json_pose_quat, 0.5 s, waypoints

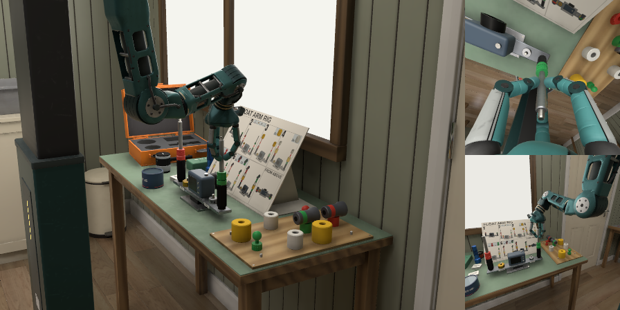R 387 112 189, -1 0 -100, -11 -99 1, 8, tips 0 -14 151, 10 6 151, -10 6 151. Base. Camera -346 -1297 635, 46 85 -27, 88 -48 0
{"arm": {"position": [0.387, 0.112, 0.189], "rotation": [0.002, 0.999, -0.053, -0.007], "gripper": 0.008, "thumb": [0.000, -0.014, 0.151], "index": [0.010, 0.006, 0.151], "middle": [-0.010, 0.006, 0.151]}, "base": [0.000, 0.000, 0.000]}

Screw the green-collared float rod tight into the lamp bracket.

{"arm": {"position": [0.387, 0.113, 0.190], "rotation": [-0.002, 0.875, -0.485, -0.002], "gripper": 0.000, "thumb": [0.000, -0.003, 0.145], "index": [-0.005, -0.003, 0.141], "middle": [0.006, -0.003, 0.141]}}
